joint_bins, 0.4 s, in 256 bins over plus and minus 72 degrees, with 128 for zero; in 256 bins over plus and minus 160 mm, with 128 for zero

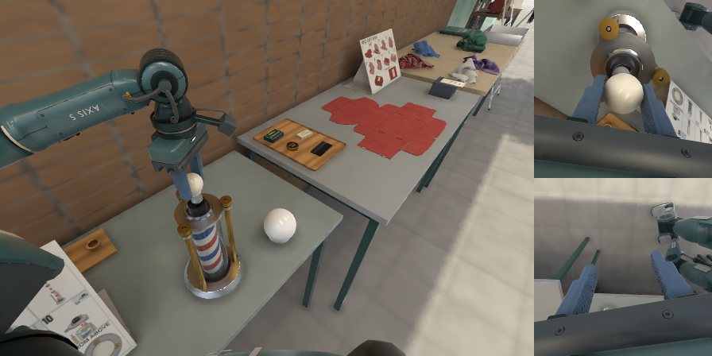R joints -2 140 5 125 -45 66 123, 330 -310 430, -1 0 -100, -100 9 1, 64. L joints 69 67 -59 118 -92 104 146, 389 304 336, 0 0 -100, -99 -14 0, 42. Torso joints 456. Base. Head 22 41. Camera 107 32 672, 70 28 -66, 38 -93 0

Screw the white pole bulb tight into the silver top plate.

128 128 128 128 128 128 128 149 126 128 127 128 126 126 128 93 128 128 128 128 128 128
